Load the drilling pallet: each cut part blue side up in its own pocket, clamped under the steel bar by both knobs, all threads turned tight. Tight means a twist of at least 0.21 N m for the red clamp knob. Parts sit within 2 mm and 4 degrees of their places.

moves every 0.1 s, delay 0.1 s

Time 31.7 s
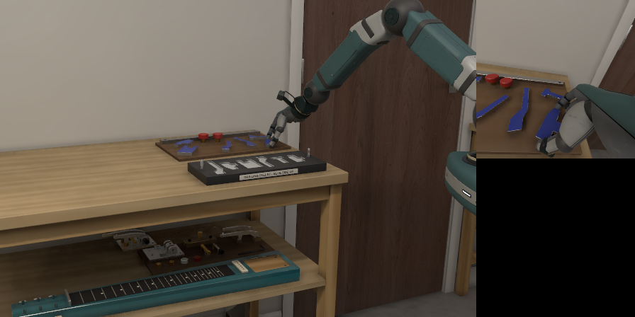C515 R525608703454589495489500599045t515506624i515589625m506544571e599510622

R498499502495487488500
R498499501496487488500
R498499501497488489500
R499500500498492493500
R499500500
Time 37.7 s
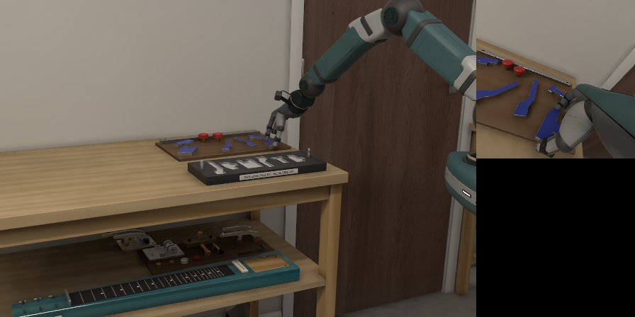C515 R526607701467594491476500597044t515506624i515586626m506544570e599509621

R500494500t501517499i501483499m500500497
R500487500m500500497
R499477497m500500497
R497471493500499500500i501484499m500500497
R491470480500498500500
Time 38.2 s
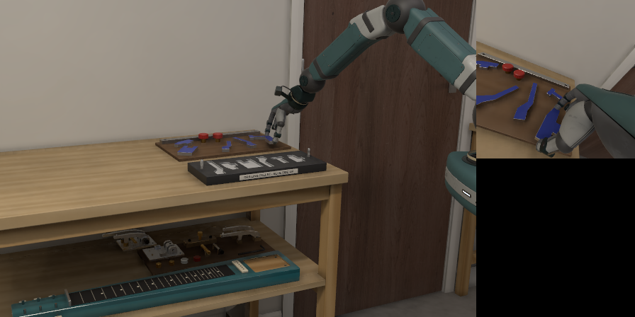C515 R526601700467594491476500597043t515506624i515586625m506544565e601505618

R485473466500497500500
R482482455500496500500m500501499
R481491451500495499500
R482498449499495499500
R483500448499495500500
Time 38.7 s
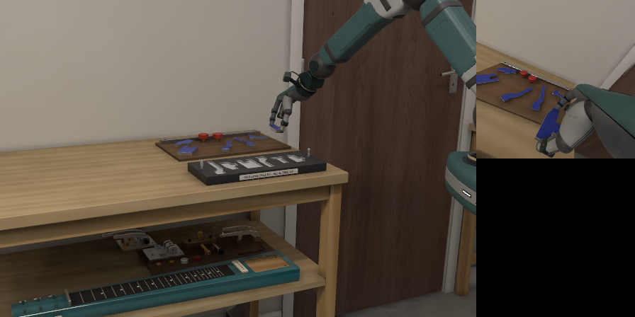C515 R530591680467594490469499595044t515506624i515586625m506545563e608491604

R485501447499495500500
R486504448499495499500
R489511453499495499500
R491517461499496500500
R494521476
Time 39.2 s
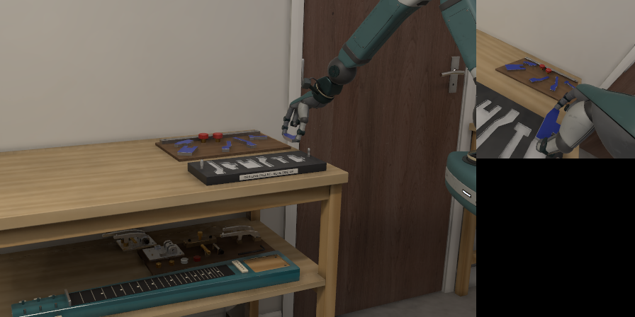C515 R539594655469594488461500592044t515506624i515586625m506545563e615483593

R497520490
R498513498
hold
hold
Rt502517499
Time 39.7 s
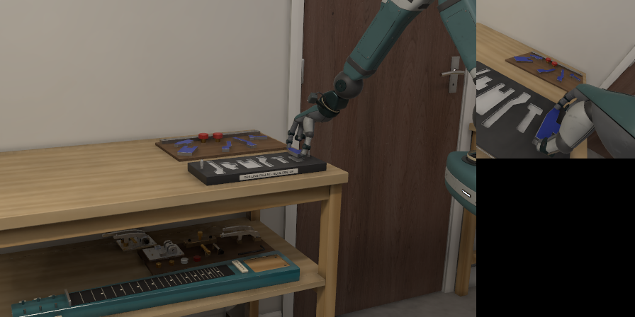C515 R540601650469594486461500592044t515506624i515586625m506545563e613485594

R500501500
R500503500
R500506499
R501506499500501501500
R501505499
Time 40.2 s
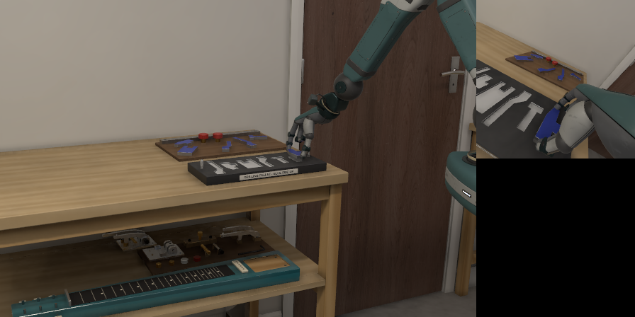C515 R541603650469594486461501592044t515506624i515586625m506545563e612485595

hold
hold
hold
R500501500
R499501501500499500500t501513500i500488500
Rt500504500i500496500
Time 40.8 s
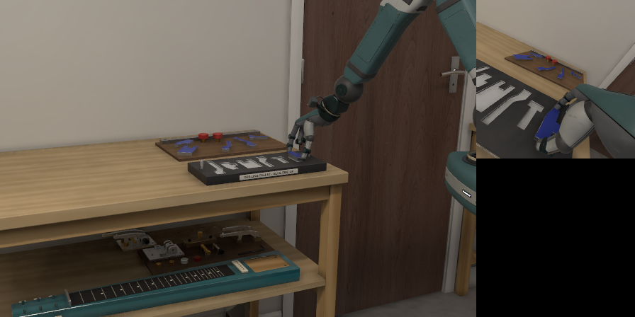C515 R540604650469594486461501592044t516506624i515586625m506545563e611486595

R500500500t500499500i500501500
R501500499500500500500t500497500i501503500
Rt500495500i500505500
Rt500495500i500506500m500499505
Rt500497500i500504500m500498507
